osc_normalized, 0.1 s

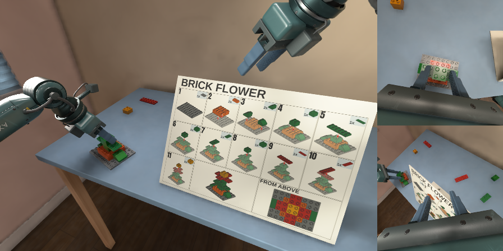R 452 -224 313, 56 21 -81, 34 -94 -1, 46. L 593 152 74, 31 -33 -89, -75 -66 -2, 46. Base. Head -11 35. Camera 116 -17 421, 80 -16 -57, -20 -98 0

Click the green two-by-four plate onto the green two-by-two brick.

[0.015, -0.022, 0.004, 0.000, 0.000, 0.007, 0.16, 0.000, 0.000, 0.025, 0.000, 0.000, 0.000, 0.16, 0.000, 0.000, 0.000, 0.000, 0.000]
